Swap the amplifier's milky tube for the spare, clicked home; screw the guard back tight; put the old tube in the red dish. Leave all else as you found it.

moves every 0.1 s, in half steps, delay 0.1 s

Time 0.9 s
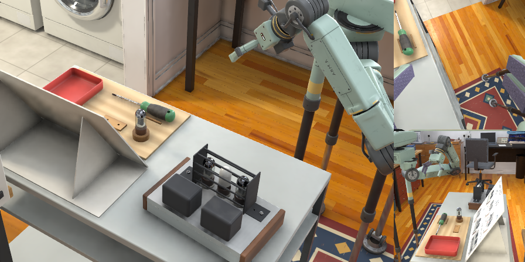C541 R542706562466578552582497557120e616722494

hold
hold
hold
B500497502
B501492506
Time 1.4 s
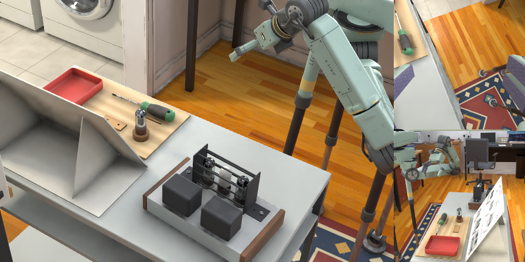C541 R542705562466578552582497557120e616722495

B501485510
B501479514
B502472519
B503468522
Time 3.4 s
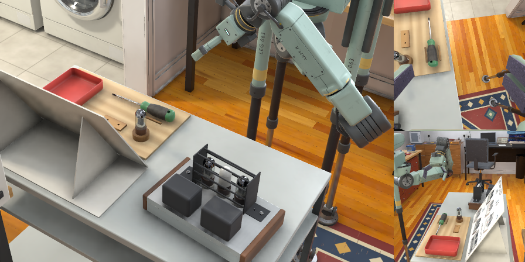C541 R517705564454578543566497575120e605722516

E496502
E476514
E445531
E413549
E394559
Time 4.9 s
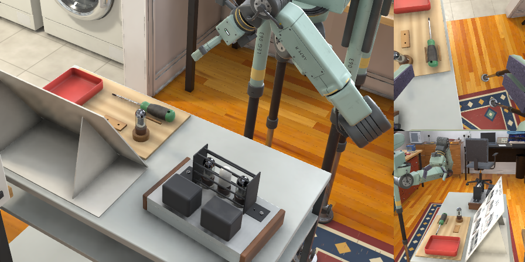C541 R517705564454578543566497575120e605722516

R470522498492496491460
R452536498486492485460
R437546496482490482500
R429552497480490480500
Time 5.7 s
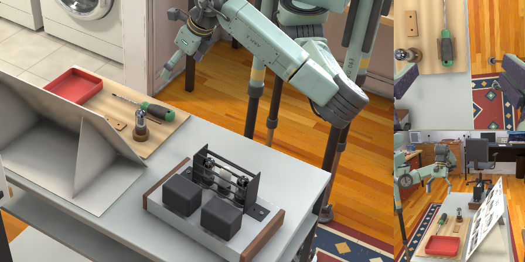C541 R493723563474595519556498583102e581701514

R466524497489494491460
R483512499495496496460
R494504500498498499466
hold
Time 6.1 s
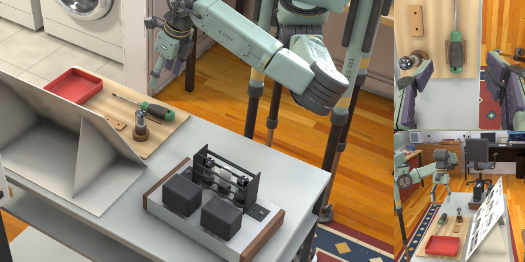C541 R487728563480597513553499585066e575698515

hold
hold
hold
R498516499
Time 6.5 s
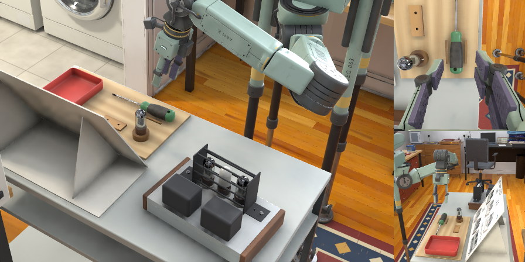C541 R487728563480597513553500585046e575698515

R497538497
R494562495
R494578495
R494582498
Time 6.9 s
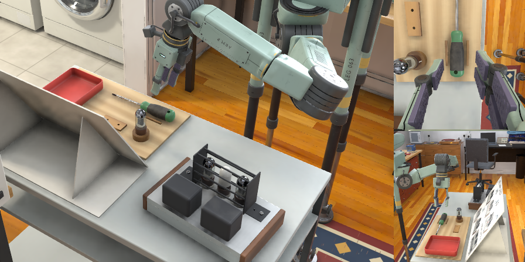C541 R486737562480597513553500585046e576704513

R495574496
R498556499
R500540500
R500522500
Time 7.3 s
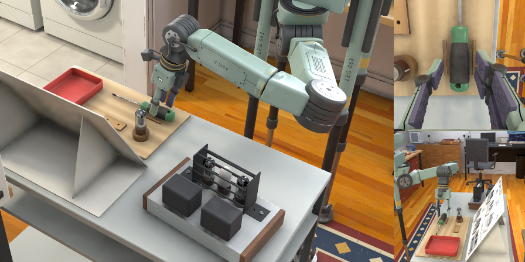C541 R485752562480597513553500585046e577710512

hold
hold
R500498500500500500473
hold
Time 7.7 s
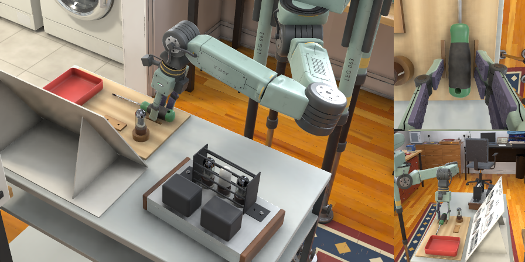C541 R485754562480597513553500585042e577711512

R500500500
hold
hold
hold
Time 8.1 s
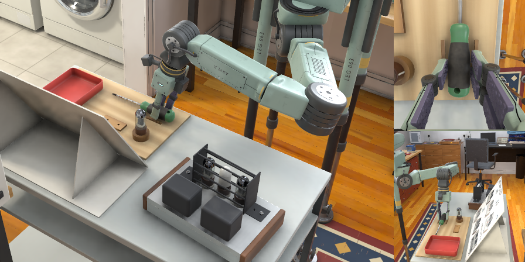C541 R485754562480597513553500585033e577710512

hold
hold
R498480499500502500500e494498500
R492458494497506497500
R477450481489522491500
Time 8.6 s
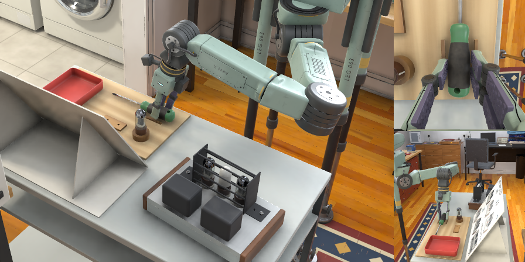C541 R485749561481597513555500584033e575709513

R459452468483540486500
R441450458477556481500
R430448453469568478500e394422538
R420446461462576480500e395410552
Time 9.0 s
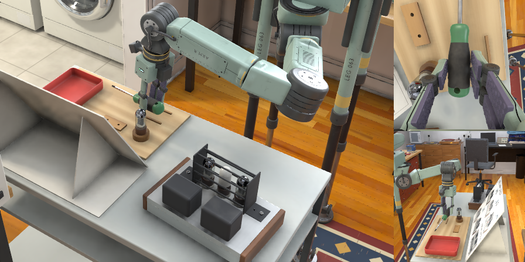C541 R475740553495600504579501561033e556696518

R416444478458580485500e400424559
R413446497452586491500
R418448516450588497500
R430450535449588507500e458470537
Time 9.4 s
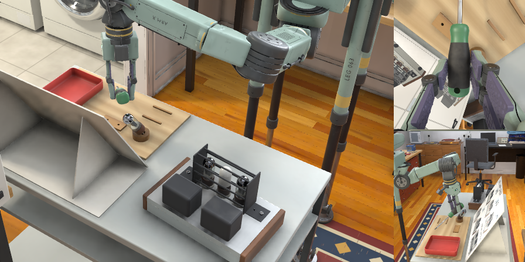C541 R457729550499596473600502504033e537683530

R444454550451588514500e487476521
R465462560455588522500e517486499
R484464565458590527500e539510473
R508472565464590533500e558552444
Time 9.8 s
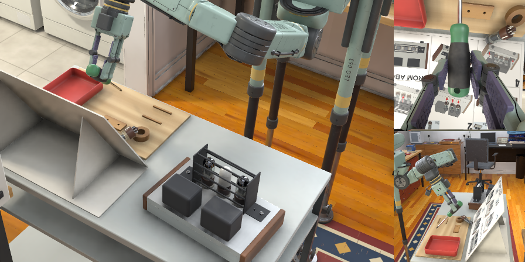C541 R447719561463580452581503442033e539680530

R526480559470588538500e587574429
R540490545481586541500e626594423
R552496531488584542500e658624429
R558504521492578540500e672652447
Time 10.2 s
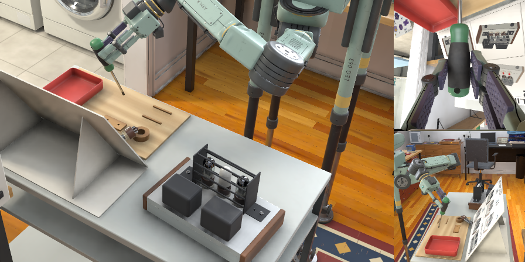C541 R455716573416552483521502402033e563700515

R556508514496568539500e667650477
R543514508499550528500e631616501
R529520503500532518500e586580510
R513524500501516508500
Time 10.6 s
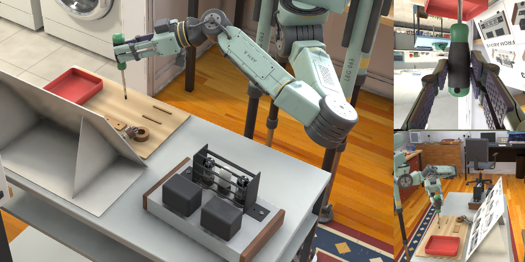C541 R464718575407533515485500401033e590725513

R503524500501504498500
R500514500497500485500
R498514499495500469500
R498514499494500461500
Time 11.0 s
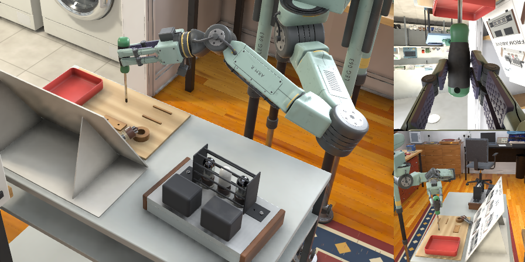C541 R465720575408536518480499402033e591719513

R498514499492498457500
R499514502494498455500
R499514502492500457500
R499514502492500457500
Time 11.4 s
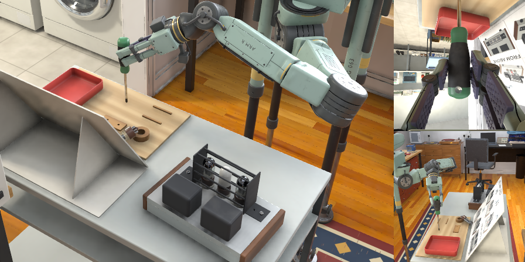C541 R464719575424563515480499402032e583699515

R498512499492498457500
R499512502492498457500
R500512500494500458500e425470514
R500512500492500457500e414490511
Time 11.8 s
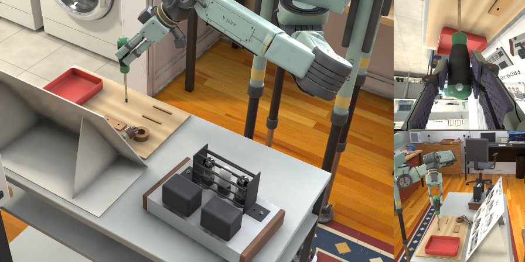C541 R464718575444582511480499402032e570687518

R500512500492500457500e409498514
R499512502492498457500e405504519
R499512502492498457500e405510522
R498512499492498457500e414498529
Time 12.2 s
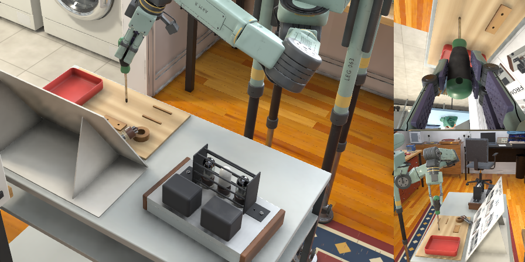C541 R463718576466594506480500402032e551688521

R498512499492500457500
R500512500493500459500
R500512500491498464500
R500512500495498478500
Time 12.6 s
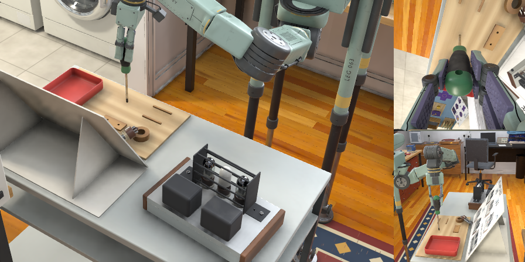C541 R463718576493600502480500402032e539683529

hold
hold
R504490498
R508468491498496496500
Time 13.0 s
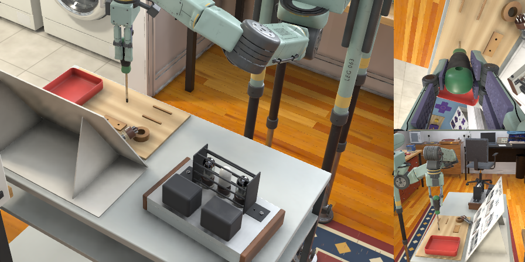C541 R463717576499600500481500402031e537683530

R522446471498490499500
R540442450500482500500
R557458433500476500500
R565476424501474498500
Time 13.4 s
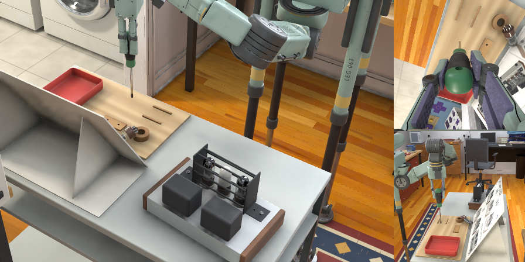C541 R469707568499600500490500401031e546678528

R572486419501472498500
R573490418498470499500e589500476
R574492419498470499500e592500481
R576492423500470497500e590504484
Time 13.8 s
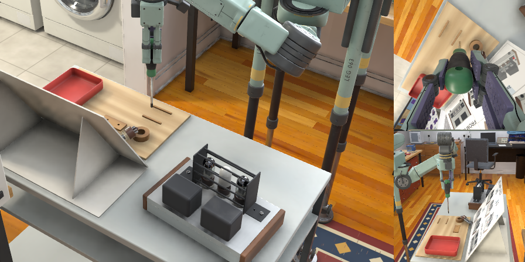C541 R487704548499600500514500401031e566679522

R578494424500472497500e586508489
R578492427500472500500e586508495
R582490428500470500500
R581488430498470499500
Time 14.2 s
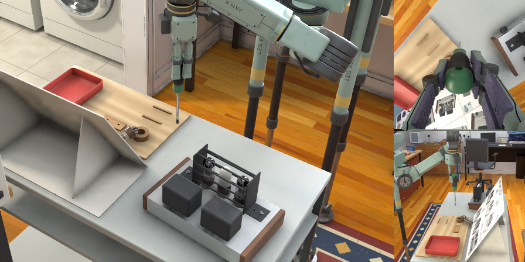C541 R502703534499600500533501405031e585681521

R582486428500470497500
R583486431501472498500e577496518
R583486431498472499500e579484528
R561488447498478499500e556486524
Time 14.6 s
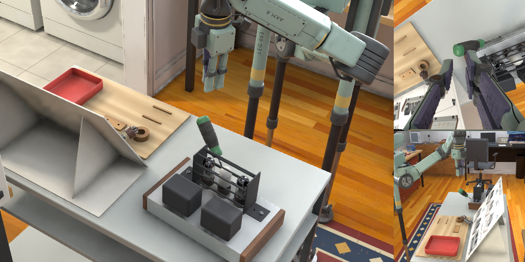C541 R520700519499600501553501415019e602681524

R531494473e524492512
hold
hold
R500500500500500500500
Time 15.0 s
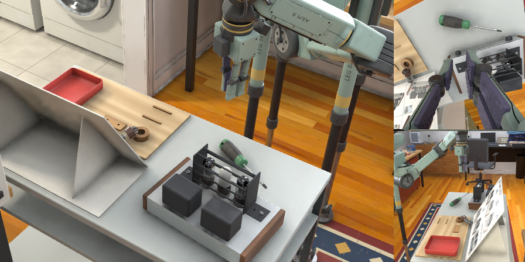C541 R526699514500600500559500419019e605680526

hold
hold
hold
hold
